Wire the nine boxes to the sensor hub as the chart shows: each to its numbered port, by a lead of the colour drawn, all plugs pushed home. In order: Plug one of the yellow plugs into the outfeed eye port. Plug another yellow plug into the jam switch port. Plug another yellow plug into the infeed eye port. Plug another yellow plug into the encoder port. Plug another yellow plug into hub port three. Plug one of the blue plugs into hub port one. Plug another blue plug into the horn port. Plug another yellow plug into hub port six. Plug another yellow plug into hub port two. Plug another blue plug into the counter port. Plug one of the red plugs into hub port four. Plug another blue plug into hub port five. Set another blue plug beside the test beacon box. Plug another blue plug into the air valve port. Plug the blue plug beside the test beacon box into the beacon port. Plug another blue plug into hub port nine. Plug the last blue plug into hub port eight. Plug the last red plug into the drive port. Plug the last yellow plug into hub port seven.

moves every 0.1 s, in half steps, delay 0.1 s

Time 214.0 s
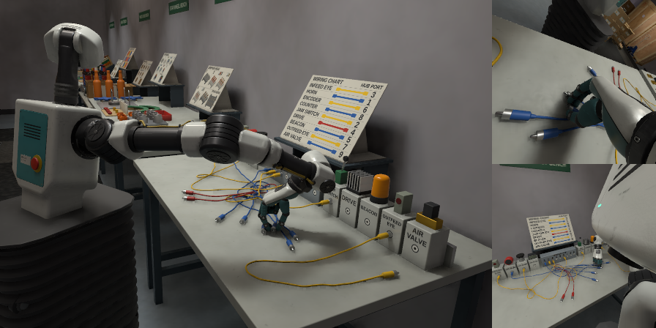C517 R526628504499600501402499519011t515533624i524561625m506559625r490540566l478539560e488554469

hold
hold
Rm501506502
hold
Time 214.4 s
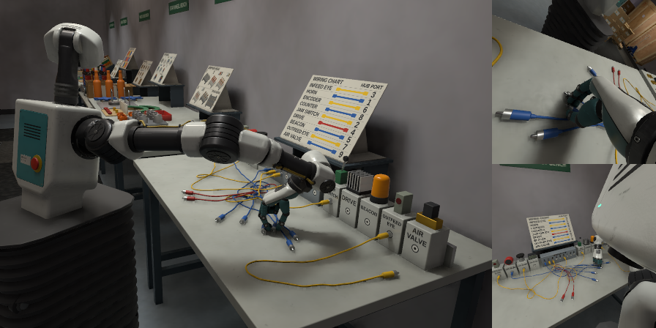C517 R526628504499600501402499519011t515533624i524561625m506559625r490540566l478539560e488554469

R493502500m501507502
R491500501
R490504500
R490504500
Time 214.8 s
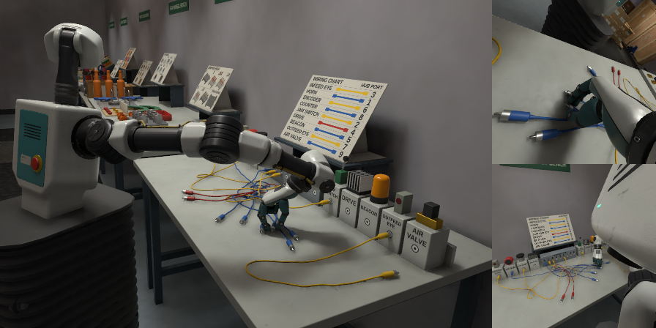C517 R526628504499600501402499519013t515533624i524561625m507562626r490540566l478539560e488554468

hold
R494506499t500500501m500505502
Rm499505502
hold
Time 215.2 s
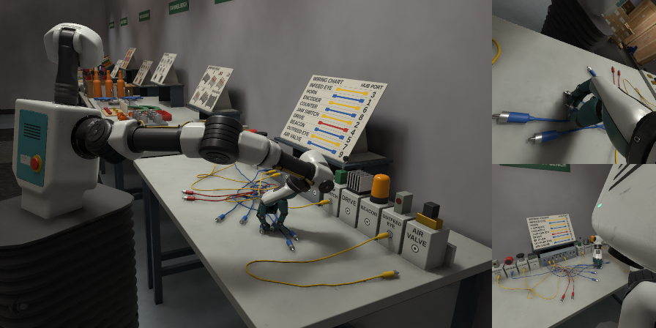C517 R525628505499600501402499519012t515533624i524561625m507560625r490540566l478539560e487555468

Rt500499500i500501500m499506503
R496502501t500495499i500505500m500512502
R496498501m500513502
R493496500t500496500m500513502
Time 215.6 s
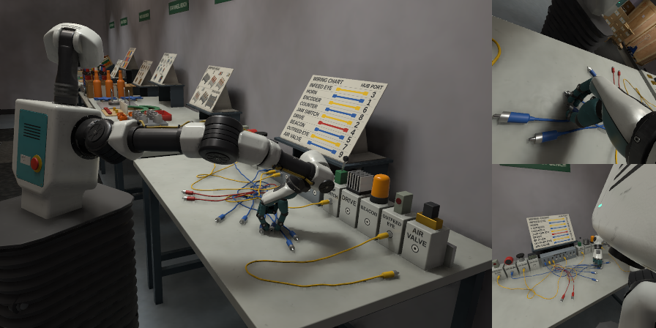C517 R525629504499600501402499519019t515530624i524563625m506565626r490540566l478539560e487554468

R487494502
R488498501m500503500
R499502498m500498499
R505502497m500494499
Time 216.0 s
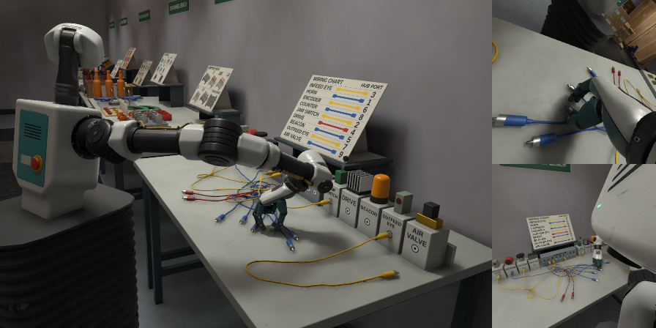C517 R524629505500600501402499519027t515528625i524566625m506573627r490540566l478539560e487555466

R503502500m500493499
R499498506
R500496510
R500496514
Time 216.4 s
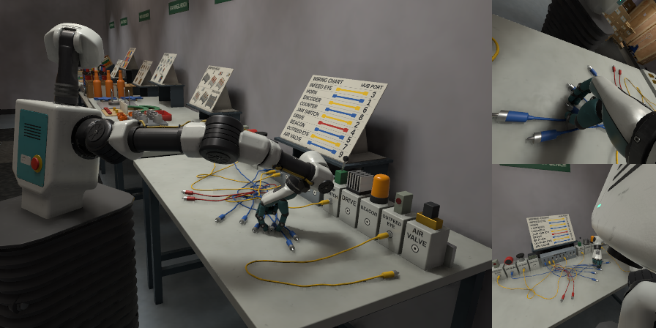C517 R525629505500600500402500519023t516528624i524566625m506566625r490540566l478539560e488554468

R500496517
R500496514
R499496508
R497498502t499500500
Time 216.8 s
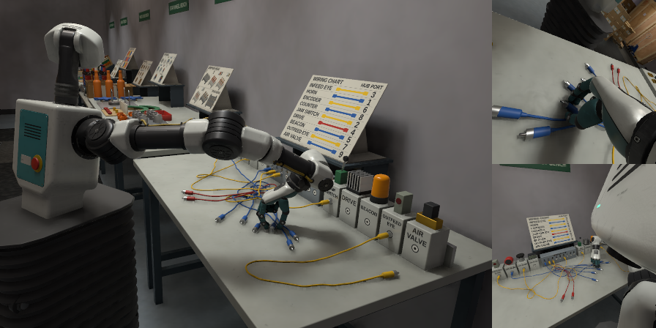C517 R526629509500600500402500519022t516528625i524566625m506566625r490540566l478539560e489552472

R496500501
R496502501
hold
hold
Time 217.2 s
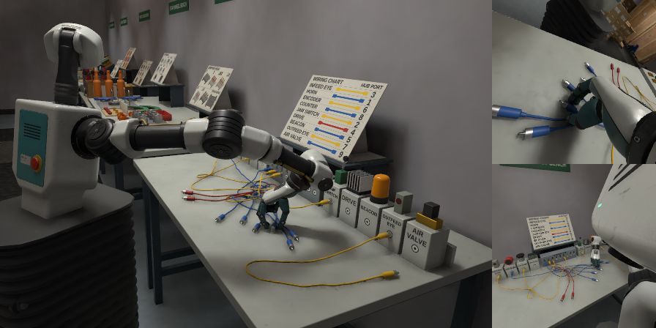C517 R526629509500600500402500519022t516528624i524566625m506566625r490540566l478539560e489552473

Rt497499500
hold
hold
hold
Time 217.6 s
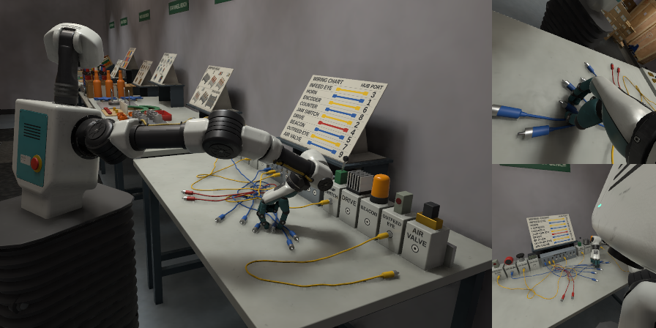C517 R526629509500600500402500519022t516528624i524566625m506566625r490540566l478539560e489552473

hold
Rt496499500
hold
hold
Rt496499500
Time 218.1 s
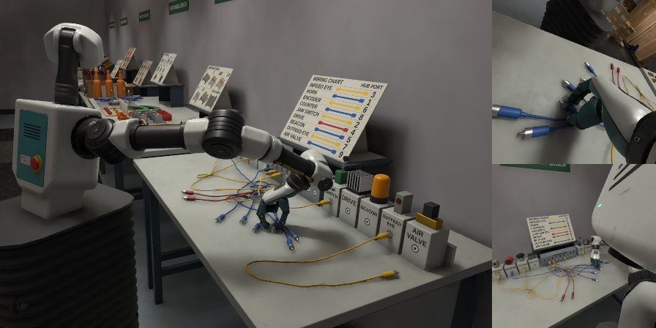C517 R526629509500600500402500519022t516528624i524565625m506566625r490540566l478539560e489552473

Rt498504500i500496500m500495500
Rt499504500i500495500
Rt500505500i500495500m500495500
Rt500506500i500495500m500495500
Ri500495500m500495500
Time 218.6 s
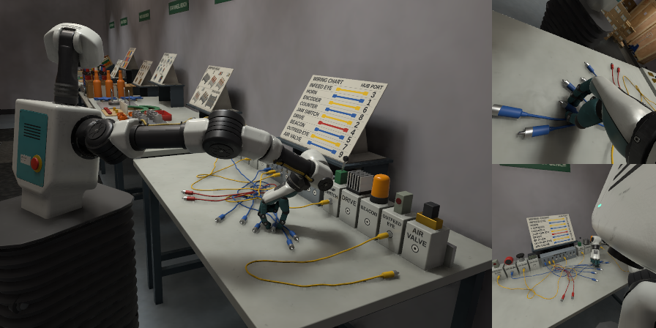C517 R527629509500600500402500519016t516529625i524561625m506561625r490540566l478539560e489552473

R493502497t499507499i500495500m500495500
Rt499504499i500499500m500499500
Rt500512496i499495498m500496497r500500499l501500499
Rt501520494i498492497m500492496r500500497l501500497
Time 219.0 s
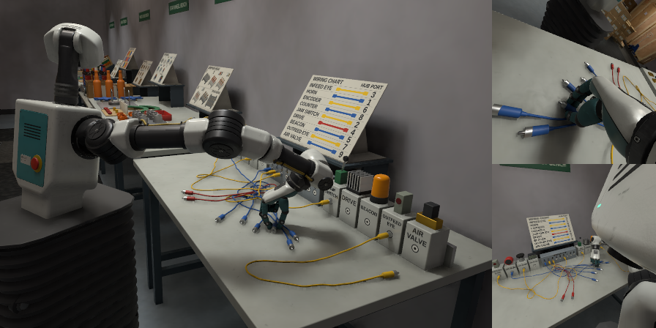C517 R527629509501600500402501519012t516530625i524557626m506557626r490540566l478539560e489552473

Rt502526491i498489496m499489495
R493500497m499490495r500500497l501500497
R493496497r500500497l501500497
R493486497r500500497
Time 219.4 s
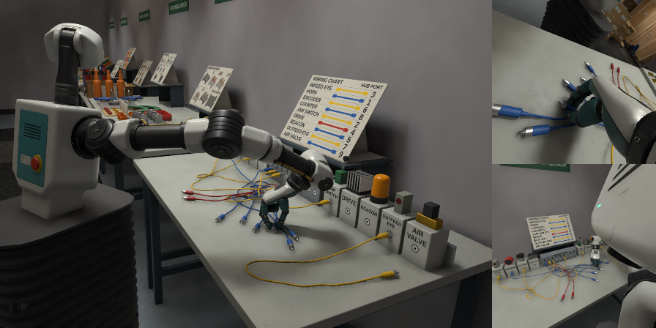C517 R527629509501600500402501519009t516532625i524556625m506556625r490540564l479539557e489552473

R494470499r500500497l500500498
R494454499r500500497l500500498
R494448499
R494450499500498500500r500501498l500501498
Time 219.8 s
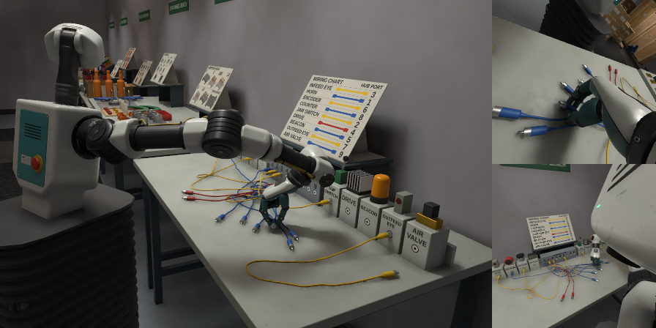C517 R526625509500600500402500519009t516532625i524557626m506557625r490540559l479539554e488551471

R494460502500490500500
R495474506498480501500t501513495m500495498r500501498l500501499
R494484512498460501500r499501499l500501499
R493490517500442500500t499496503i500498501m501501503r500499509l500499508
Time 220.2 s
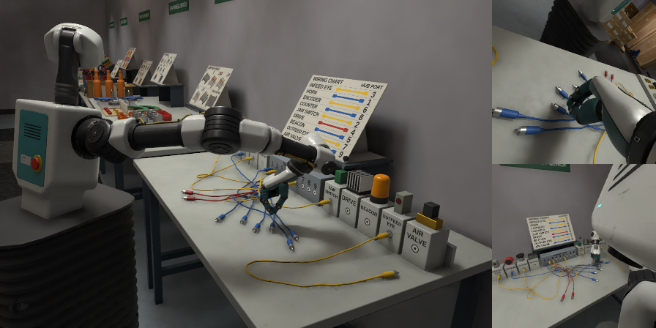C517 R526618509500600501401500515000t516545621i523552624m506550622r490541558l479540552e488548472

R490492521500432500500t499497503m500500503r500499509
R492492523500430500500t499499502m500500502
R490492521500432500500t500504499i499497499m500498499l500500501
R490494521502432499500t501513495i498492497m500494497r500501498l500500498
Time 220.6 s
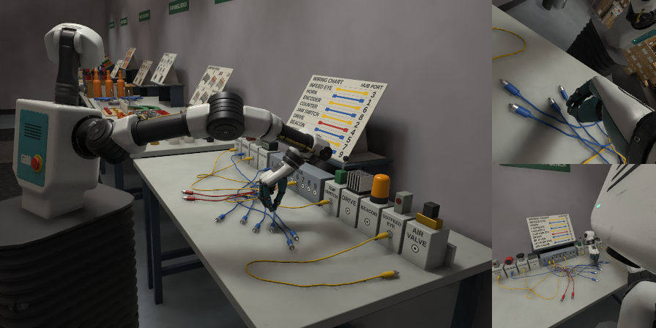C517 R525616513500600500403500475000t516542624i524552626m506551625r490540565l479539559e489542483

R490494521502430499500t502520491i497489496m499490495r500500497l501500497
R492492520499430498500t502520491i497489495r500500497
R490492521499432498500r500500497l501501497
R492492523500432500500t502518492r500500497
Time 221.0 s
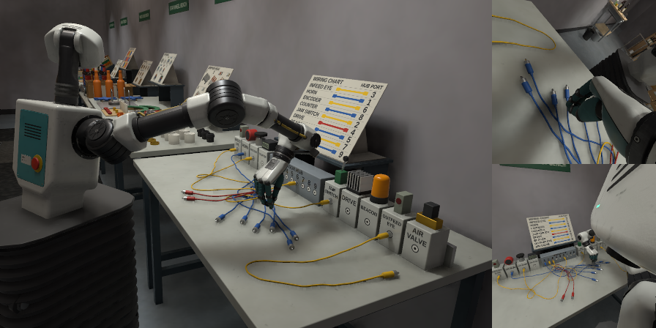C517 R524616517500600500427500432000t516544623i524551626m506548624r490540563l479539557e488535491

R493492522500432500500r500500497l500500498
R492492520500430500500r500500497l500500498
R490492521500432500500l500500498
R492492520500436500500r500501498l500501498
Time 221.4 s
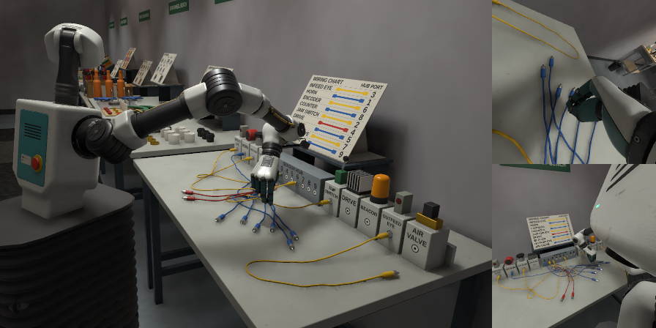C517 R523615523500600500474500404000t516545623i524551625m506548624r490540559l479540554e485528495

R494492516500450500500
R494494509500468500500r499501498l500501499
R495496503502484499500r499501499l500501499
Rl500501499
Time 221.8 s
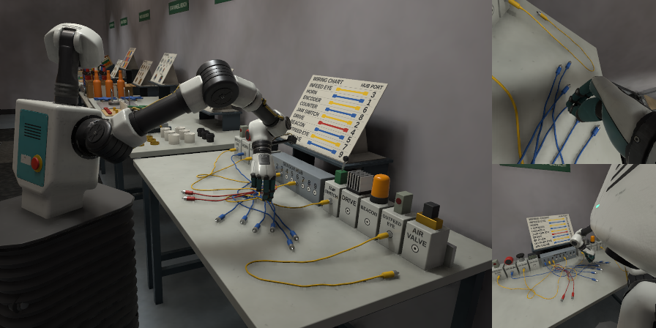C517 R522614526499600500509500400000t516545623i524551625m506548624r490541557l479541552e483524496

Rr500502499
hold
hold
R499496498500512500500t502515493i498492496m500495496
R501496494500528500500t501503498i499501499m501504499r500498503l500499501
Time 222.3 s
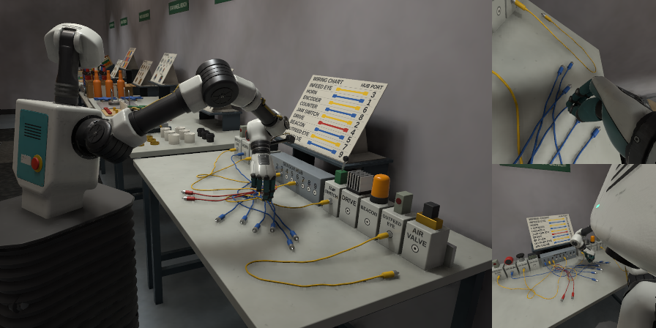C517 R522614526500600500512500401000t516545623i524551625m506548624r490543556l478542551e483524495

R504494488500554500500t500488501i500510500m501514501r500497507l500499504
R506494484500578500500t499483501i500512500m500516501r500498509l501498505
R506494481500590500500i500511501
R506494481500592500500l500500502
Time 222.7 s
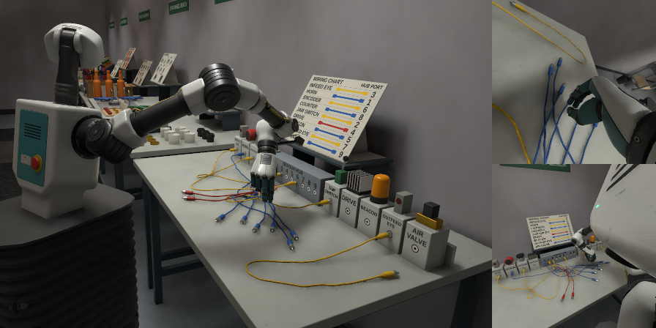C517 R523614524500600500478500403009t516536624i524559625m507560625r490540563l478540555e485527496

R506492481500590500500i500503500l500500502
R506492481500590500500r500500501
R505494479500592500500l500500502
R505494479500592500500
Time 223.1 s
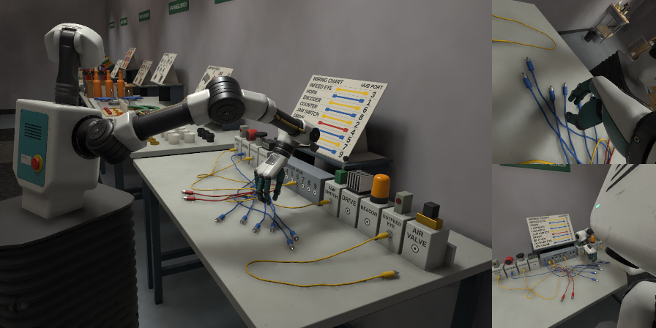C517 R525613521500600500423500436022t515528624i524565625m506566625r490540566l478540558e488535493

R506494481500590500500
R506492481500586500500l501499501
R504494485500566500500
R500494490500544500500
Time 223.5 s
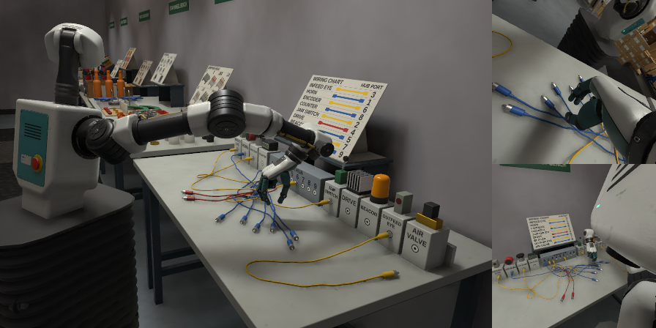C517 R527613517500600500400500494023t515528624i524566625m506566625r490540566l478540559e489542483

R498496497500522500500
hold
hold
hold
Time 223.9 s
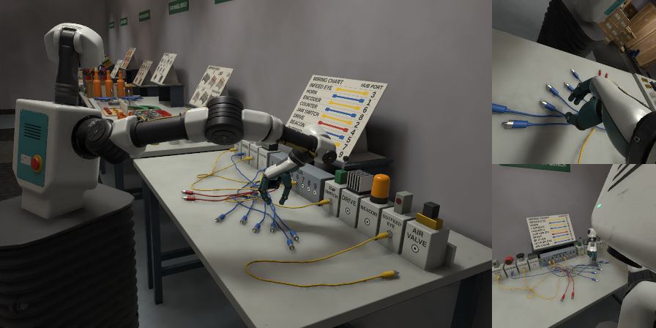C517 R527612516500600500401500514023t515528624i524566625m506566625r490540566l479539559e489544478

hold
hold
hold
R493496497
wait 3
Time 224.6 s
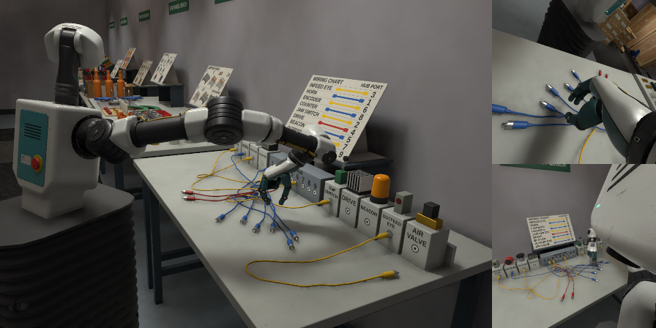C517 R527612516500600500401500514023t515528624i524566625m506566625r490540566l479539559e488545477

R494520485
R489546471t500505499i500498499m500498499r500500499
R486568463499498498500t500502500i500498500m500498500r500500499
R487572468t501506499i499497500m500497500l500500499
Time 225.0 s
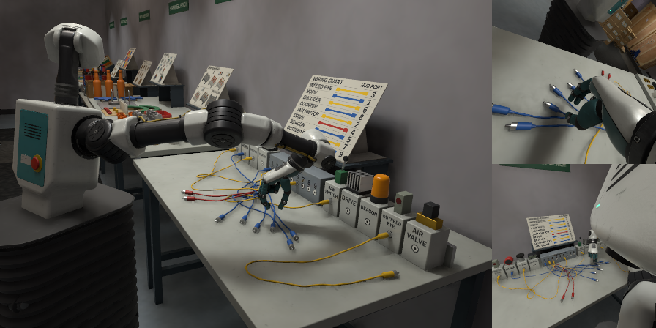C517 R527617513500600500401500514021t515529624i524565625m506566625r490540566l479539559e488547475

R491556480t501512497i499494499m500494499r500500497l500500498
R493534490t500502500i500499500m500499500r500500501l500501500
R496510498t499495502i501502501m500502501r500500501l500500501
Rt499492502i501503501
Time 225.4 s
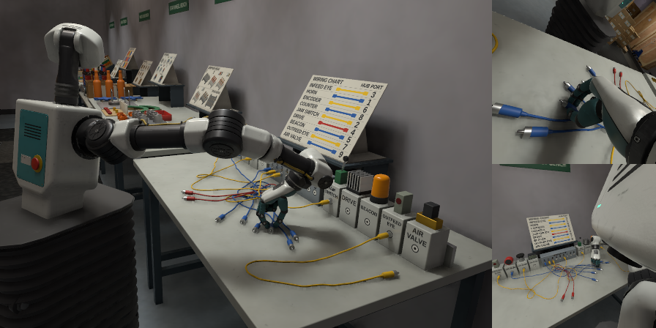C517 R525629508500600500401500513010t516536622i523561625m506561624r490540564l479539558e489552473

Rt500494502
Rt500494501
Ri500502500
R497500500t500504500i500496500m500495500
Rt500504500
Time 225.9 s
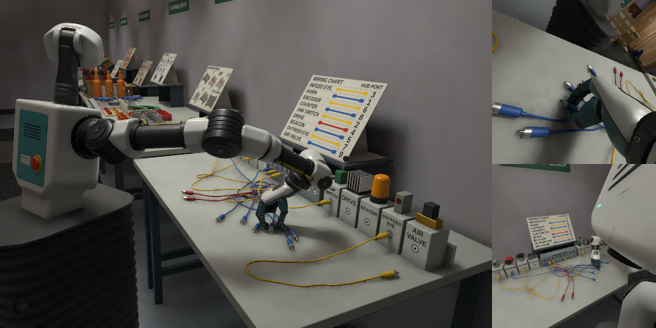C517 R525629508500600499401500513018t515531624i524564625m506564625r490540566l479539559e489552473

Rt500505500i500495500m500495500
Rt500506500i500495500m500495500
Rt500504499i499498499m500498499
Rt501513496i499495498m500495497r500500498l500500498
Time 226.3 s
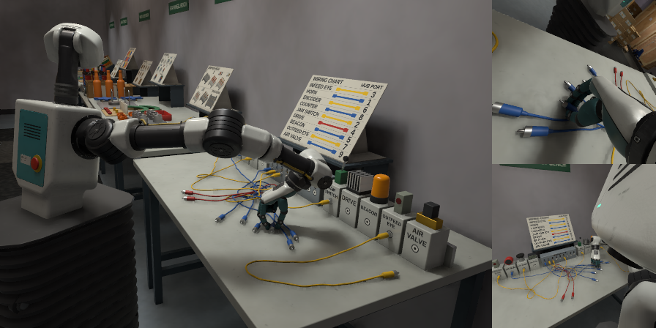C517 R526629508501600499401501513012t515532625i524560626m506559626r490540566l479539559e489552473

Rt502520492i498492496m499492495r500500497l501500497
Rt502523491i498490496m499491495r500500497
Rm499491496r500500497l501501497
Rm500491496r500500497
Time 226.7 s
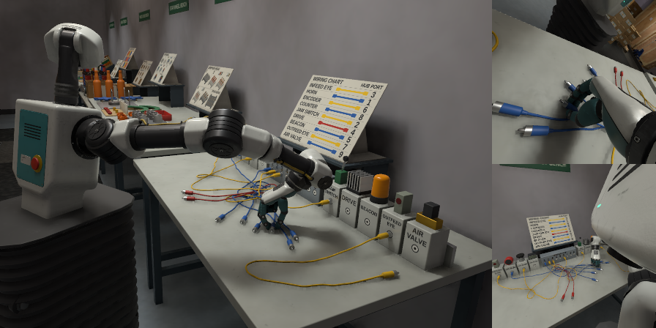C517 R526630508501600499401501513009t515534624i523559625m506558625r490540563l479539557e489552473

R494496499r500500497l500500498
R494490499501500502500r500500497l500500498
R494476499
R494460499r500501498l500501498
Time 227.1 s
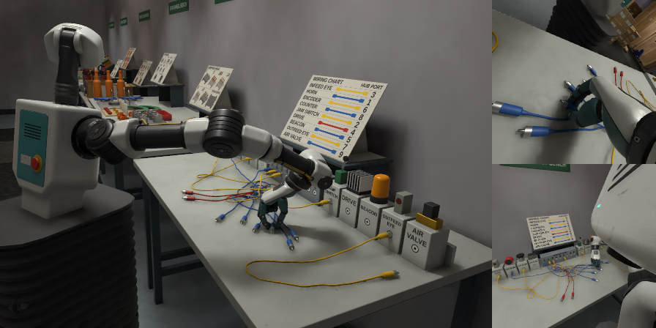C517 R526629508500600500401500513009t515534624i523559625m506558625r490540560l479540554e489552473

R494450499
R494446499
R496454501500496500500t501521492r499501499l500501499
R495466503500488500500
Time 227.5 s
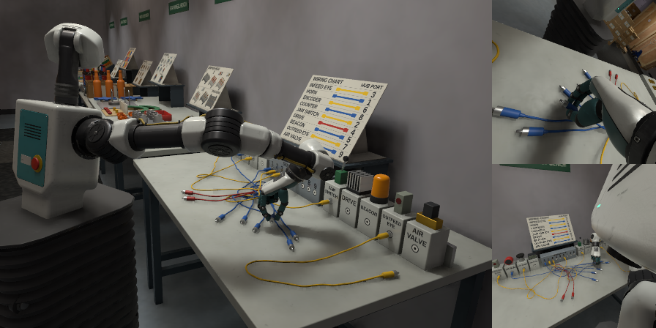C517 R525621508500600500401500513009t515534624i523559625m506558625r490541558l479541552e488550470

R494478509500470500500
R491488516500450500500m499490496r500501499
R493492522500438500500
R492492523500434500500
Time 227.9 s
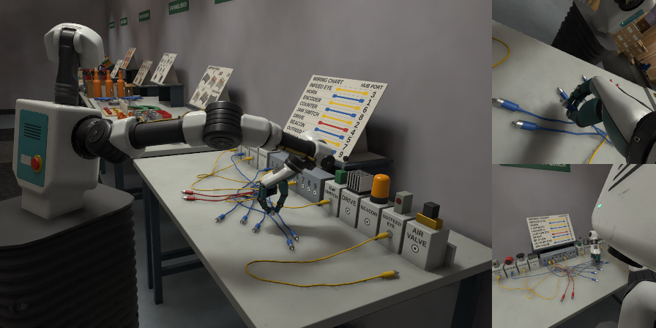C517 R525617510500600500400500499009t515534624i523559625m506558625r490542557l478542551e488546475

R493492522500434500500
R492492520500434500500
R493492522499434498500
R493492522499432498500
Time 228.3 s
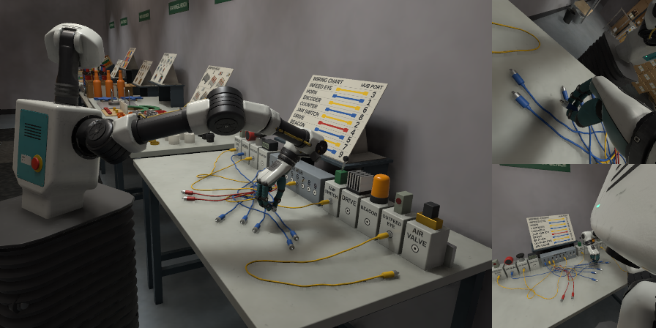C517 R524616515500600500414500449009t515534624i523559625m506558625r490542556l478542551e488539486

R493492522500432500500
R493492522500434500500
R492492523500434500500
R492492523500434500500
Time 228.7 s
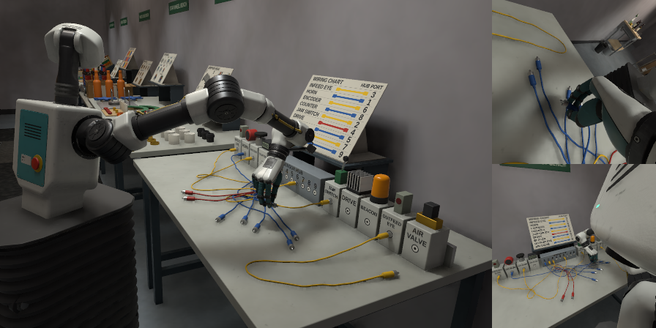C517 R523615519500600500447500415009t515534624i523559625m506558625r490542556l478542551e487532493

R493492522500432500500
R493494522500434500500
R494494519502444499500
R495494513502460499500
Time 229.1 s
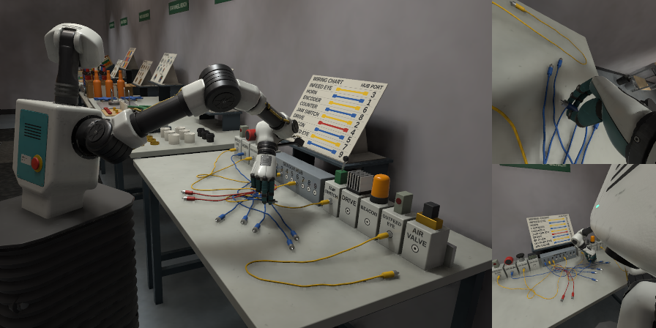C517 R522615524500600500492500400009t515534624i523559625m506558625r490542556l478542551e484526496

R497494507500478500500
hold
R497496500500498500500
hold
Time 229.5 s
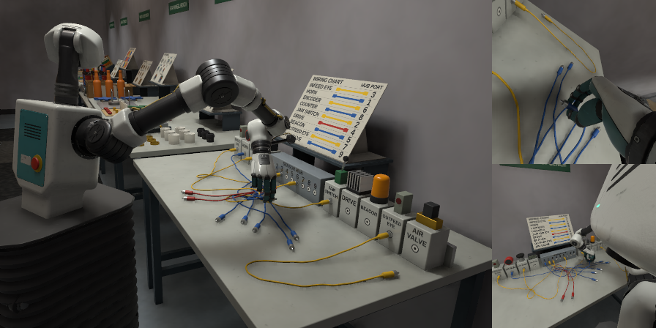C517 R522614526500600500512500401009t515534624i523559625m506558625r490542556l478542551e483524496

hold
hold
B504502504
B512507512
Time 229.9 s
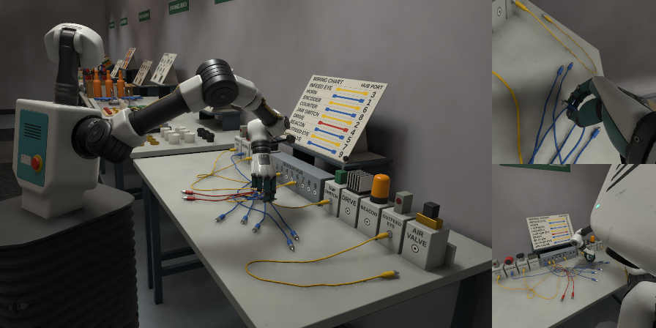C517 R522614526500600500512500401009t515534624i523559625m506558625r490542556l478542551e483524496

B521512521
B529517529
B535520536
B540523541
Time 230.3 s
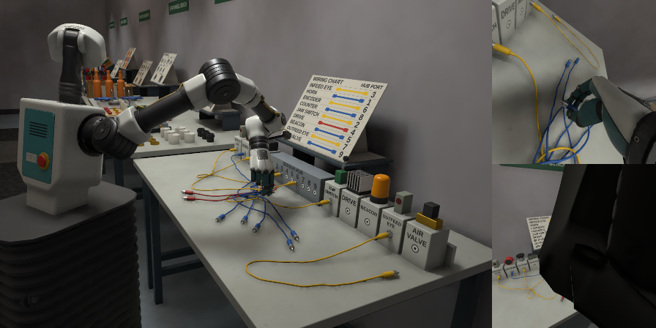C517 R521614544500600500518500402009t515534624i523559625m506558625r490542556l478542551e484523512

B543526544
B544527545
B544526545
B542525544
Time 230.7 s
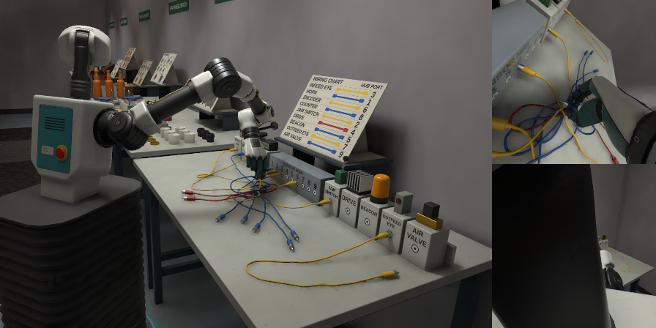C517 R516614586500600500530500405009t515534624i523559625m506558625r490542556l478542551e483523549

Ri499491497m500489494r500501499 B538523540
B534519534
B527515527
B519511520
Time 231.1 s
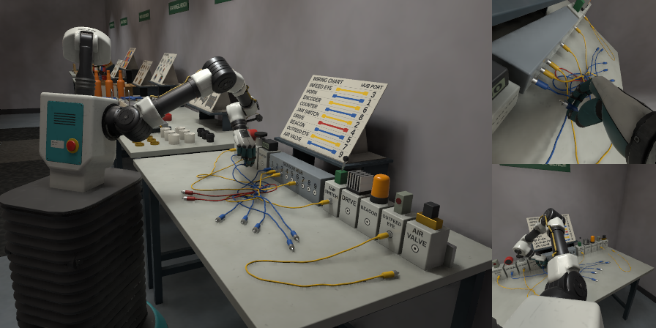C517 R506614623500600500541500409009t515534624i524559625m507558625r490543556l478542551e478524581

B510506511
hold
hold
hold
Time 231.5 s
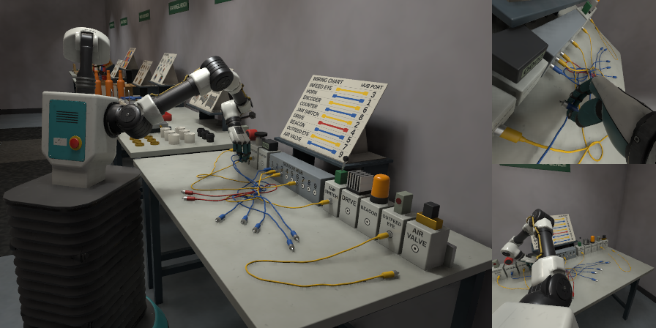C517 R502614634500600500545500411009t514534624i524559625m507559625r490543556l478542551e476524591

hold
hold
hold
hold
